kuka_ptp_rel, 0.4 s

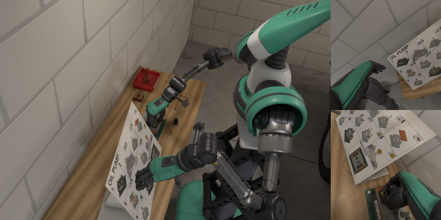R joints 40 40 -63 115 34 -64 32, 424 -36 86, 0 0 -100, 82 57 0, 4, tips 14 33 124, 16 60 124, 7 44 68, -10 42 60, -22 40 55. L joints 2 57 41 118 66 -101 4, 373 465 342, 0 0 -100, -100 0 0, 96, tips 15 12 123, 21 -106 124, 4 -106 125, -13 -107 122, -28 -104 102. Torso joints 369. Base. Camera 390 1023 1132, 0 -74 -67, -99 -9 11

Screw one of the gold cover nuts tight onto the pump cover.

R: PTP_REL {A1 3.84, A2 2.18, A3 -1.75, A4 -3.41, A5 15.17, A6 7.09, A7 -20.48}
R: GRIP(3.9)
R: SET_index({index_x -1.0, index_y 0.8, index_z -0.2})
L: PTP_REL {A1 0.05, A2 0.08, A3 -0.15, A4 -0.01, A5 0.00, A6 0.05, A7 0.09}
